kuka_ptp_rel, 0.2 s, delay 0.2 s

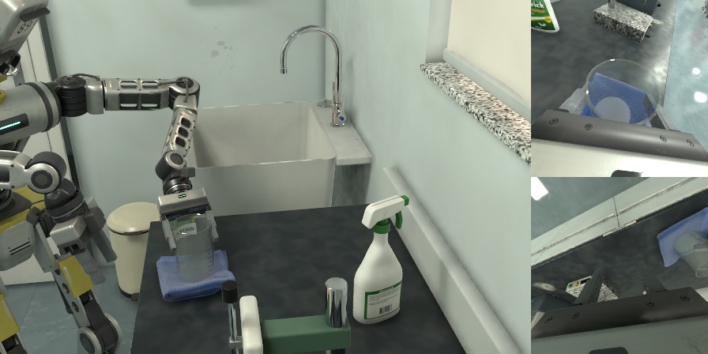R joints 112 25 -116 78 -71 60 -167, 578 -95 196, 28 20 -94, -58 82 0, 60. L joints 80 59 -102 112 -157 28 65, 541 165 104, 74 -41 -53, -49 -87 0, 88. Torso joints 407. Camera 1418 -598 829, -58 68 -45, 77 64 -4

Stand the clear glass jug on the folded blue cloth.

L: PTP_REL {A1 -0.16, A2 0.10, A3 0.02, A4 -0.18, A5 -0.12, A6 -0.30, A7 -0.06}
L: GRIP(109.7)
